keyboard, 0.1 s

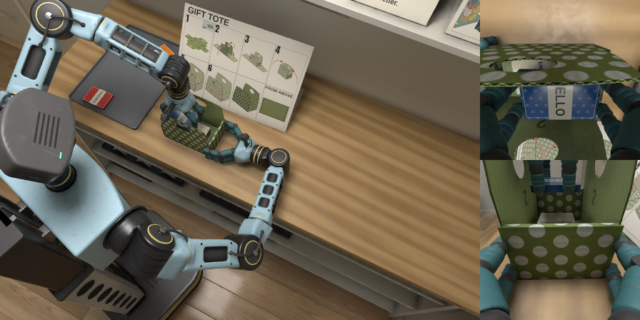R -61 1097 582, -88 17 44, 45 0 89, 103, tips 19 -58 132, 19 61 131, -19 60 132, -19 -58 132. L -164 1028 625, -2 100 0, -89 -2 45, 84, tips 18 50 131, 19 -50 131, -19 -50 131, -19 50 131. Base. Camera 1929, 1 91 42, 100 -1 0

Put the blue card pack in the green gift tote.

R> x15 L> d3 f11 s2 x15
